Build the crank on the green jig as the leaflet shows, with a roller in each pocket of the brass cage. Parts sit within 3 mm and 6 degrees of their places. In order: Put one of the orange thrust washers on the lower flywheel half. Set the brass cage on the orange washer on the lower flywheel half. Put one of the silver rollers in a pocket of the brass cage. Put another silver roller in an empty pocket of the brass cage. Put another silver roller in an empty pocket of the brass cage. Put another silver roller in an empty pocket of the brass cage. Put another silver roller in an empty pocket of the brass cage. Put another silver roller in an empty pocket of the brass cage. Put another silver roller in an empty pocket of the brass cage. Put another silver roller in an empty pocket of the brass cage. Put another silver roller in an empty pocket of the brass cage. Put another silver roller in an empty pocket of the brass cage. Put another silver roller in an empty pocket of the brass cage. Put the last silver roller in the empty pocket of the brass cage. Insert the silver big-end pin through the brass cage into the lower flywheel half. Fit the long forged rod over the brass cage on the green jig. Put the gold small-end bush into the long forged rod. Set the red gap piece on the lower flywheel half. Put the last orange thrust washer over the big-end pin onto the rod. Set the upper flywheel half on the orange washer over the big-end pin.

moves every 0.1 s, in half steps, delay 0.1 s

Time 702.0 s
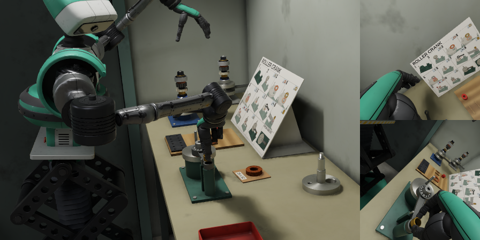C519 R510629559500600500486500599005t515533624i515561625m507545563r490543556l478542551e447574491 L509567704500600500401500486096t515512623i521394624m504394625r487393622l472396602e425564740

hold
R502500499
R506498501
R506502501
R504506502
R500510500
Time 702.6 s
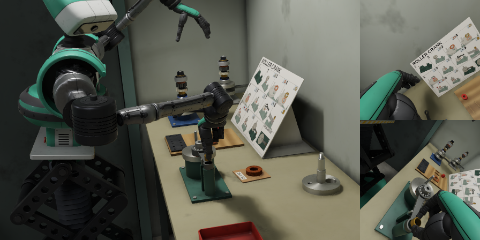C519 R511629559500600500486500599005t515533624i515561625m507545563r490543556l478542551e448575492 L509567704500600500401500486096t515512623i521394624m504394625r487393622l472396602e425564740

R498512501
R498510501
R500508500
R500500500
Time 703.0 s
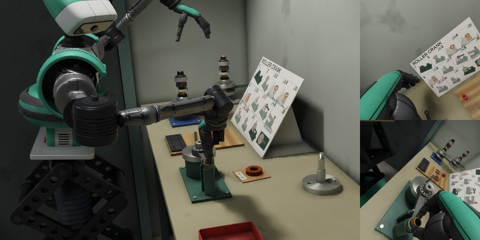C519 R511631559500600500486500599005t515533624i515561625m507545563r490543556l478542551e448575492 L509567704500600500401500486096t515512623i521394624m504394625r487393622l472396602e425564740

hold
hold
R500500500
hold
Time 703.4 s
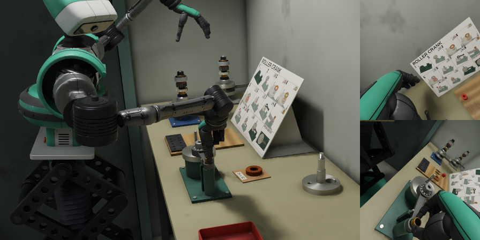C519 R511631559500600500486500599005t515533624i515561625m507545563r490543556l478542551e448575492 L509567704500600500401500486096t515512623i521394624m504394625r487393622l472396602e425564740

hold
hold
R500498500
hold
R499498498
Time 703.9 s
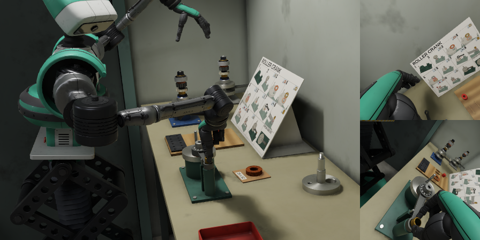C519 R511630559500600500486500599005t515533624i515561625m507545563r490543556l478542551e448575492 L509567704500600500401500486096t515512623i521394624m504394625r487393622l472396602e425564740

hold
R499500498
R499504498
R499506498
